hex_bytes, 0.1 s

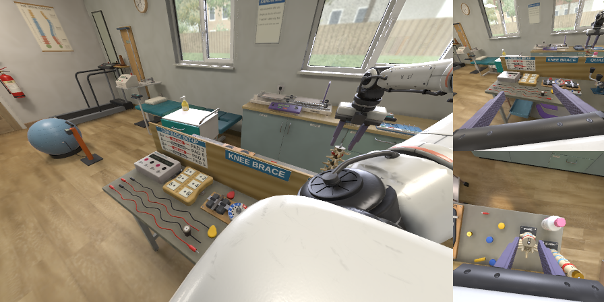R 476 326 532, 9 99 15, 85 0 -53, 51. L -319 275 29, 22 35 91, 98 -6 -21, 128. Base. Head -58 34. Camera 597, 0 56 83, 100 0 0

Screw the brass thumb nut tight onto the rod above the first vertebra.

7E976677C80C7E27B19AD800800800800800800000800800800800800
